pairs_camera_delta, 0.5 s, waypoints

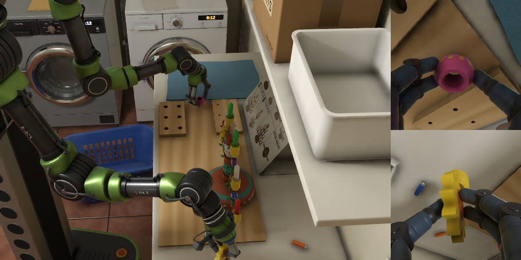R 76 322 1243, 12 67 73, -71 -46 54, 11, tips 0 -16 146, 12 11 146, -12 14 145. L 20 -126 1931, 11 80 58, 69 -48 54, 34, tips 0 25 145, 12 -27 146, -12 -25 146. Base. Camera 1233, 0 -75 -66

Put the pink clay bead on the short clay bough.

R: position x=+0 y=+0 z=+0 rotation rx=+0.1 ry=+0.0 rz=+0.0 grip=-11 thumb thumb_x=+0 thumb_y=+20 thumb_z=-9 index index_x=+0 index_y=-16 index_z=-7 middle middle_x=+0 middle_y=-18 middle_z=-8 | L: position x=-10 y=-44 z=-195 rotation rx=-0.3 ry=+6.2 rz=+5.0 grip=-15 thumb thumb_x=+0 thumb_y=-16 thumb_z=-5 index index_x=+0 index_y=+13 index_z=-4 middle middle_x=+0 middle_y=+11 middle_z=-3 | base forward=+0 left=+0 turn_left=+0.0
